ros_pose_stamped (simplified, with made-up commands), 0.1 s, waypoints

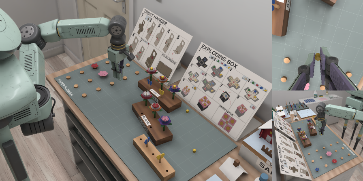R 645 103 126, 0 0 -100, -96 -27 0, 9. Base. Camera 78 -826 955, 44 62 -65, 82 -57 1
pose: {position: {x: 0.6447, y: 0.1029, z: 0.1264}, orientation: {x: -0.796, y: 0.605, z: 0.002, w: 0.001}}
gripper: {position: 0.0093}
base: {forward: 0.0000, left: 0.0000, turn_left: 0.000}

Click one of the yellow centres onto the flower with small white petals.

pose: {position: {x: 0.6610, y: 0.0309, z: 0.1434}, orientation: {x: -0.796, y: 0.606, z: -0.001, w: 0.001}}
gripper: {position: 0.0002}
base: {forward: -0.0001, left: -0.0001, turn_left: 0.000}
